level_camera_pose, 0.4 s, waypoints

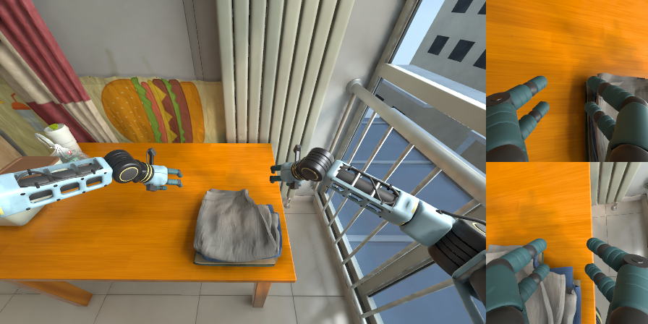R 144 498 464, -21 81 55, 97 24 0, 46, tips 18 -32 131, 19 31 131, -19 31 131, -19 -31 131. L -266 507 452, 21 84 51, 97 -24 0, 47, tips 19 32 131, 19 -31 131, -19 -31 131, -19 32 131. Base. Head 0 42. Camera 676, 0 67 74, 100 0 0
R536624366479581555597524500046t500500500i500500500m500500500r500500500 L434627363521584551597476500047t500500500i500500500m500500500r500500500 B500500500 E500500

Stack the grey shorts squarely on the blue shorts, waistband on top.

R541618365480581555597524500050t500498500i500501500m500502500r500499500 L429620361521584550597476500050t500501500i500499500m500499500r500501500
